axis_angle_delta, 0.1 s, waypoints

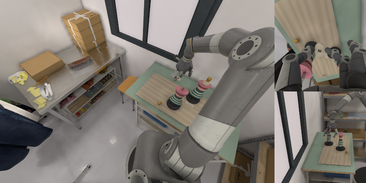R 630 -44 236, 2 -1 -100, 65 -76 2, 32, tips 0 -30 175, 30 95 176, 0 25 178, -30 97 175. Base. Camera 10 170 869, 55 11 -83, 19 -98 0

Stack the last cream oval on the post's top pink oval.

position: -6.3 -1.3 6.6; rotation: 0.03 0.05 1.00 12.6; gripper: 1.8; thumb: 0.0 0.8 -0.2; index: 0.0 0.0 0.0; middle: 0.0 -1.0 -0.3; ring: 0.0 -0.2 0.1
base: 0.0 0.0 0.0
